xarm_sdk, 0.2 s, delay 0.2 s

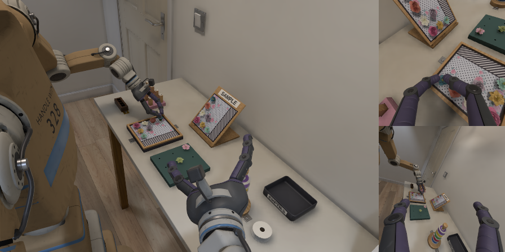R 350 -233 372, 35 93 -7, 86 -29 43, 126, tips 0 -74 146, 0 74 147. L 442 371 52, 53 -42 -74, -65 -76 -4, 5, tips 0 10 146, 0 -11 147. Base. Camera 157 -562 718, 33 73 -60, 92 -38 5
right.set_servo_cartesian([349.9, -232.8, 372.4, 99.3, -64.1, 151.1])
right.set_gripper_position(850)
right.move_thumb(0.0, -74.4, 146.1)
right.move_index(0.0, 73.6, 146.7)
left.set_servo_cartesian([442.0, 371.2, 52.2, -177.0, -42.0, -42.8])
left.set_gripper_position(35)
left.move_thumb(0.0, 10.4, 146.2)
left.move_index(0.0, -11.4, 146.6)
base.move(0.0, 0.0, 0.0)

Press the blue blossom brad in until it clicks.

right.set_servo_cartesian([349.8, -232.7, 372.4, 99.3, -64.1, 151.2])
left.set_servo_cartesian([441.6, 370.9, 48.3, -177.1, -42.0, -42.8])
left.set_gripper_position(0)
left.move_thumb(0.0, 3.7, 145.2)
left.move_index(0.0, -3.3, 145.2)
base.move(0.2, -0.1, 0.0)
